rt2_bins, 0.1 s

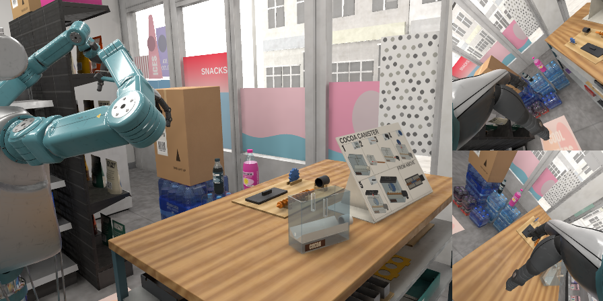R 361 -303 357, 0 0 -100, 100 0 0, 96, tips 15 -12 123, 21 106 124, 4 106 125. L 512 72 466, 0 0 -100, -100 0 0, 96, tips 15 12 123, 21 -106 124, 4 -106 125. Base. Camera -333 -1129 493, 77 61 -21, 61 -79 -5

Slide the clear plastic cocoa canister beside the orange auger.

0 128 128 128 128 128 128 0 128 128 128 128 128 128 128 128 128 128 128 128 128 128 128 0 128 128 128 128 128 128 128 128 128 135 140 125
